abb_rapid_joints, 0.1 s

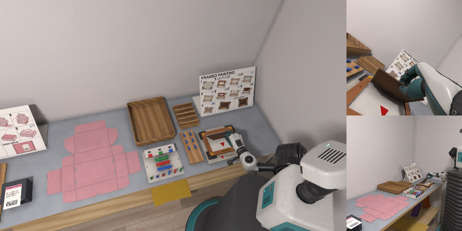R joints -47 22 120 -75 -61 107, 243 -411 115, 44 -54 -72, 46 -55 70, 0, tips 15 39 124, 24 53 125, 5 53 126, -10 43 56, -22 42 50. Torso joints 371. Base. Camera 385 362 1292, 15 -55 -82, -94 -34 6
MoveAbsJ [-46.5,21.9,119.6,-75.4,-60.8,106.9], vmax, fine, tool0;
g_MoveTo 0.0;
Set_thumb [14.7,39.1,124.1];
Set_index [24.3,53.5,125.0];
Set_middle [5.4,52.9,125.5];
Set_ring [-9.9,43.1,55.8];
Set_little [-21.9,41.9,50.5];
Set_torso [371.3];
Set_base [0.0,0.0,0.0];

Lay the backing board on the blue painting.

MoveAbsJ [-46.3,18.5,119.8,-74.0,-59.1,103.3], vmax, fine, tool0;
Set_thumb [15.3,53.2,119.1];
Set_index [22.5,46.3,122.5];
Set_middle [5.4,45.7,121.8];
Set_ring [-10.1,43.3,55.7];
Set_little [-21.4,41.5,51.2];
